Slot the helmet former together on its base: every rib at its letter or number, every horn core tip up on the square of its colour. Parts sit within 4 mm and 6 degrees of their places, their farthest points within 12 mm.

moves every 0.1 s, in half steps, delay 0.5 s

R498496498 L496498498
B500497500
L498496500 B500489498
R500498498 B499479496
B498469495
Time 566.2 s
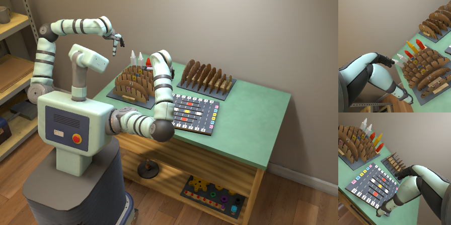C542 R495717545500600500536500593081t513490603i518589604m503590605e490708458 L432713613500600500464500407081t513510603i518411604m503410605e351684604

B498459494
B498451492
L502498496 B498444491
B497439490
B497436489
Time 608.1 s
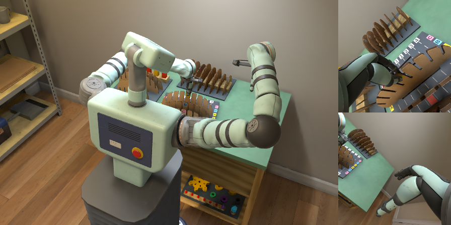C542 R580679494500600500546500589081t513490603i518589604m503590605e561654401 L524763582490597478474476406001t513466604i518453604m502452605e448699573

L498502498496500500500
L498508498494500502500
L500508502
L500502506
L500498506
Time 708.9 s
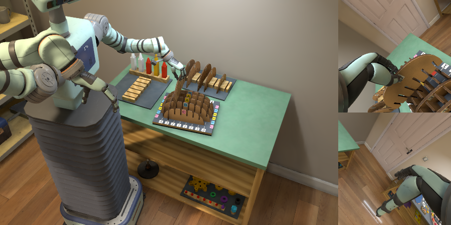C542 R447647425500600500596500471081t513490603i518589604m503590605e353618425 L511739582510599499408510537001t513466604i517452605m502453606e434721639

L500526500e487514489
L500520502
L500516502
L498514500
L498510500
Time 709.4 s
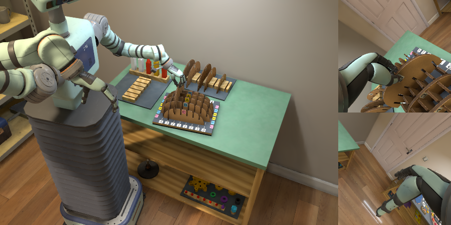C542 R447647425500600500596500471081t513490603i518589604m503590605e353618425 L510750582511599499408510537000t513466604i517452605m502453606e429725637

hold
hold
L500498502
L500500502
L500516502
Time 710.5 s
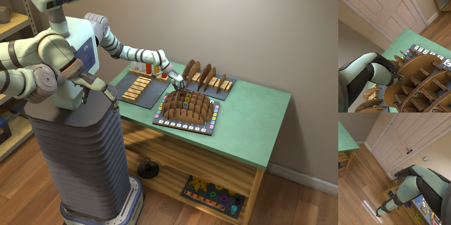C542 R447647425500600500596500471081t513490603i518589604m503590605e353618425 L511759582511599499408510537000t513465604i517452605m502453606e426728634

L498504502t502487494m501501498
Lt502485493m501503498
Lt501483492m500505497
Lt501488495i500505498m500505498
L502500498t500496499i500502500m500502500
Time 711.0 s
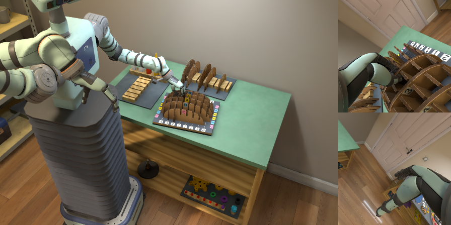C542 R447647425500600500596500471081t513490603i518589604m503590605e353618425 L511767582511599499408510537001t514466604i517452605m504452606e424729633

L504496498t500501500i499500500m500499500
L504496498t500502500i500499500m500498500
Lt500502500i500498500m500498500
Lt500502500i500497500m500497500
Li500496500
L500494500t500501500
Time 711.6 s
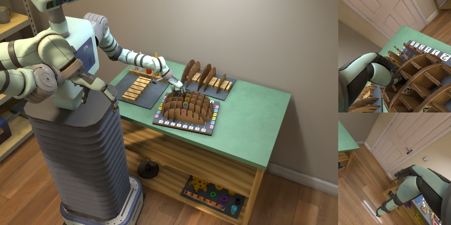C542 R447647425500600500596500471081t513490603i518589604m503590605e353618425 L511767582511599499408510537002t514465603i518450605m505451606e424729633

L500476500
L500456502i501498500
L503450514498502500500i501500500
L506456532t500502500i500502500
L512470563500502500500t500504500m499500500
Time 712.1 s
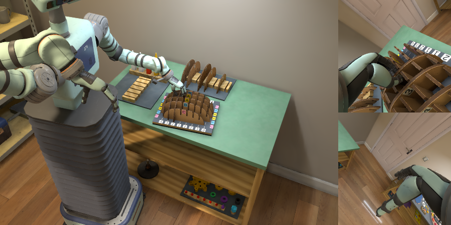C542 R447647425500600500596500471081t513490603i518589604m503590605e353618425 L511767582510599499408510537008t514469604i517448605m504448605e425729633

L517484589500502500500t499504501
L520494601498504500500t499504501i500500501e489454547
L522500603e491456542
L522502603500502500500e496456536
L520502603500504500500e498460530
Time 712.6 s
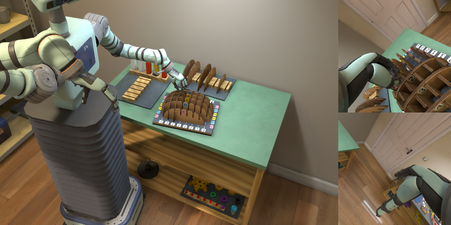C542 R447647425500600500596500471081t513490603i518589604m503590605e353618425 L513756589511599499408510538011t514470604i518447605m504447605e426723640

L520504603e503466524
L520504601500502500500e509474517
L520504601500504502500e515482509
L522502602
L522504602500502500500
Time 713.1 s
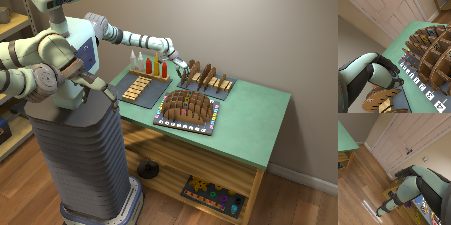C542 R447647425500600500596500471081t513490603i518589604m503590605e352618425 L519756617510599497410510541014t513474605i518447606m504447605e425711651

L520504601500504500500
L519508591
L516510575502502500500
L509512551
L506514532
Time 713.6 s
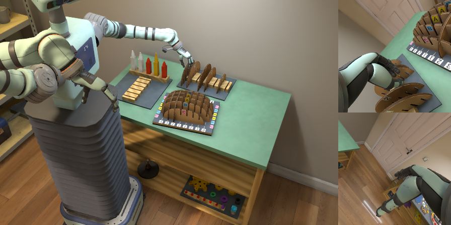C542 R447647425500600500596500471081t513490603i518589604m503590605e353618425 L525758646509599495411510543014t513474605i518447606m504447605e430706653

L503508514
L500500502
hold
hold
hold
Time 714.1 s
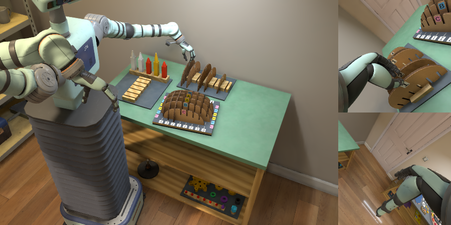C542 R447647425500600500596500471081t513490603i518589604m503590605e353618425 L528761663509599495411511545014t513474605i518447606m504447605e439706650

L498510498
L498524498
L498526498
L498522498
L498512500
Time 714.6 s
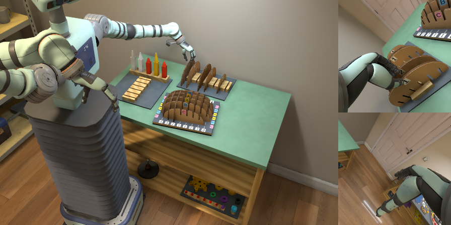C542 R447647425500600500596500471081t513490603i518589604m503590605e353618425 L529762664509599495411510545014t513474605i518447606m504447605e442706649

hold
hold
hold
hold
hold
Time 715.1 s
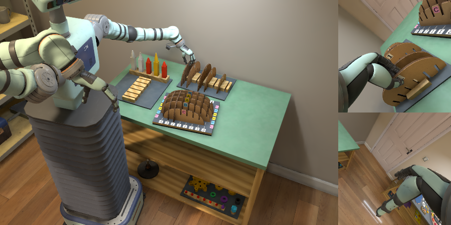C542 R447647425500600500596500471081t513490603i518589604m503590605e353618425 L529769664509599495411510545014t513474605i518447606m504447605e444709646

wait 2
L498496498t501489498i500509497m500505500
hold
Lt501490499i500508498m500505500
Lt501491498i500507498
Lt500489498m500502500
Lt501486496i499509497m500504499
Lt501483494i499509496m500505498
Lt500484494m500506497
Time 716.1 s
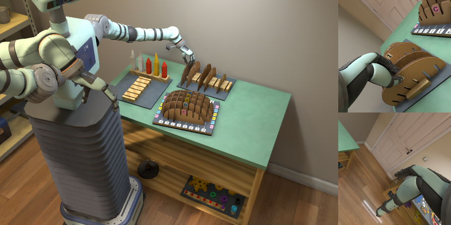C542 R447647425500600500596500471081t513490603i518589604m503590605e353618425 L529769664509599496411510545003t513468604i518453604m504451605e444709646

Lt500485493m500507496
hold
hold
hold
L498482500
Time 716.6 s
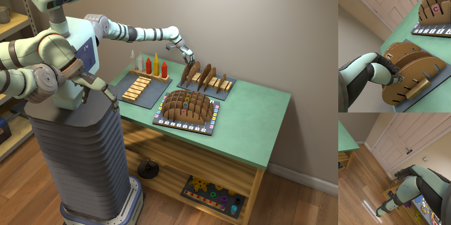C542 R447647425500600500596500471081t513490603i518589604m503590605e353618425 L529769664509599496411510545001t513466605i518453605m503452606e444709646

L498466500
L498456498
L500452498
L498456500
L498464500
L500478498
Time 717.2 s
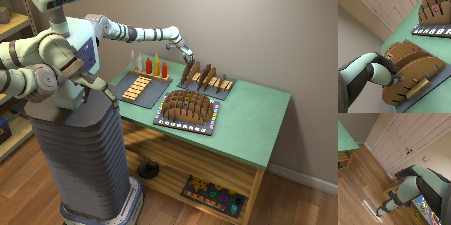C542 R447647425500600500596500471081t513490603i518589604m503590605e353618425 L529768664509600496411510545001t513466604i518453604m503453605e443708647

hold
hold
hold
L498468498
L496438494
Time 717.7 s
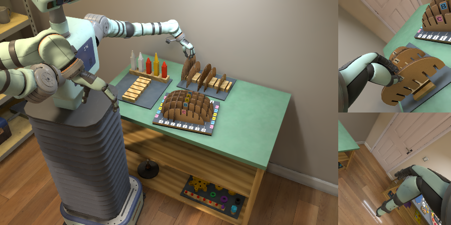C542 R447647425500600500596500471081t513490603i518589604m503590605e353618425 L528757664509600496411510545001t513466604i518453604m503453605e440704651

L495418482
L494410464498498500500
L492422439498496500500
L489440417500496500500
L488462403500496502500
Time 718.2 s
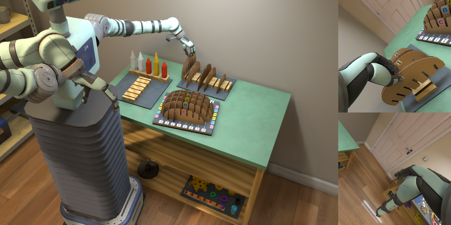C542 R447647425500600500596500471081t513490603i518589604m503590605e353618425 L529752664509599496411510545001t513466604i518453604m503453605e439703652

L486480397498494502500
L488488395498494502500
L488490395498494502500
L486492395498494500500
L486492395498494500500e520504493
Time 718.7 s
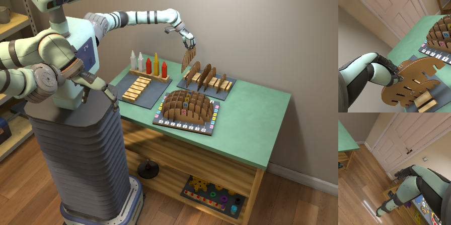C542 R447647425500600500596500471081t513490603i518589604m503590605e353618425 L526733646509600496410509542001t513466604i518453604m503453605e430691660

L488490395498494502500e531512488
L488490395498494502500e539518482
L486490395498494502500e543524479
L488490397498494502500e550530471
L488494405498494500500
